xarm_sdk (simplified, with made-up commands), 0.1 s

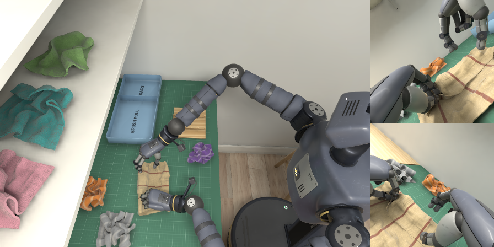R 698 -108 844, 20 29 -94, 86 41 31, 52, tips 15 13 124, 24 80 126, 6 81 126, -10 40 66, -22 39 59. L 686 18 801, 56 -12 -82, -80 17 -58, 0, tips 16 -42 124, 24 -54 125, 6 -53 125, -10 -41 60, -21 -40 54. Base. Camera 513 447 1840, 3 -63 -78, -100 -4 0
right.set_servo_cartesian([698.4, -108.2, 843.8, 161.7, -9.4, 119.0])
right.set_gripper_position(462)
right.move_thumb(14.8, 13.2, 124.4)
right.move_index(24.0, 80.2, 125.6)
right.move_middle(6.3, 80.5, 125.5)
right.move_ring(-9.6, 40.1, 65.8)
right.move_little(-21.5, 39.4, 59.1)
left.set_servo_cartesian([685.9, 17.9, 801.3, -144.9, 0.0, -101.8])
left.set_gripper_position(0)
left.move_thumb(15.8, -41.5, 123.8)
left.move_index(23.7, -54.0, 125.2)
left.move_middle(6.1, -53.0, 125.0)
left.move_ring(-9.5, -41.0, 59.9)
left.move_little(-21.5, -40.4, 54.3)
base.move(0.0, 0.0, 0.0)

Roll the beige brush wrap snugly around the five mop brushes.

right.set_servo_cartesian([699.4, -107.4, 843.5, 162.4, -9.2, 118.4])
right.set_gripper_position(483)
right.move_thumb(14.8, 11.2, 124.4)
right.move_index(24.0, 82.2, 125.7)
right.move_middle(6.3, 82.5, 125.6)
right.move_ring(-9.7, 40.4, 65.8)
right.move_little(-20.9, 39.5, 58.4)
left.set_servo_cartesian([686.1, 17.6, 801.1, -144.9, 0.0, -101.8])
left.set_gripper_position(4)
left.move_thumb(15.6, -43.8, 123.0)
left.move_index(22.7, -52.7, 124.8)
left.move_middle(6.4, -51.2, 124.2)
left.move_ring(-9.6, -41.0, 59.9)
left.move_little(-21.0, -40.4, 54.1)
